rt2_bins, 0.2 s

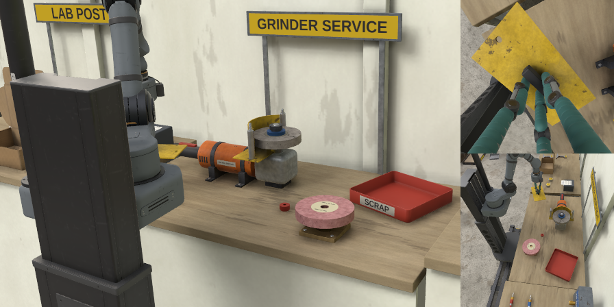R 399 265 166, 0 0 -100, 95 32 0, 25. Camera -927 -972 753, 77 54 -33, 55 -83 -6

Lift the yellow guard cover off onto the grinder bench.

0 128 129 90 128 129 103 226
